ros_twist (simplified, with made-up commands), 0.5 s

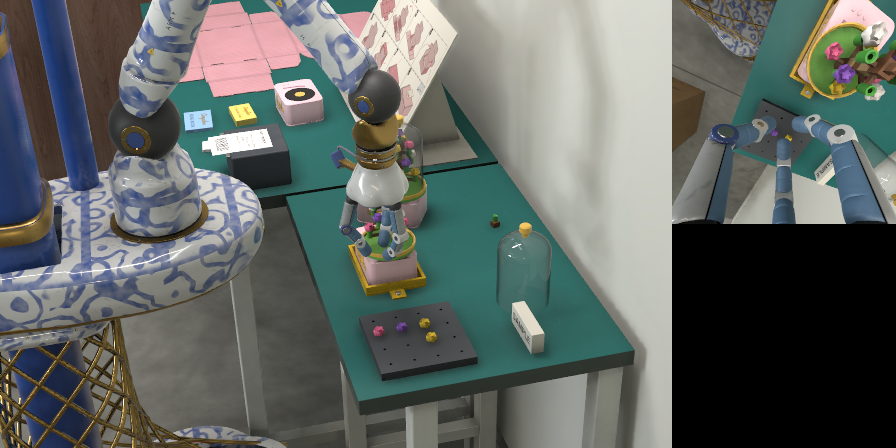R 382 -199 126, -1 2 -100, 100 -3 -1, 23, tips 0 -19 147, 17 10 147, -17 10 147. Base. Camera 88 -1597 1053, 14 84 -53, 98 -19 -5

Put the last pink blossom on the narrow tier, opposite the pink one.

twist: {linear: {x: -0.037, y: -0.126, z: -0.104}, angular: {x: -0.01, y: -0.01, z: -0.54}}
gripper: {position: 0.023}
thumb: {thumb_x: 0.000, thumb_y: 0.000, thumb_z: 0.000}
index: {index_x: 0.000, index_y: 0.000, index_z: 0.000}
middle: {middle_x: 0.000, middle_y: 0.000, middle_z: 0.000}
cmd_vel: {linear: {x: 0.000, y: 0.000}, angular: {z: 0.000}}
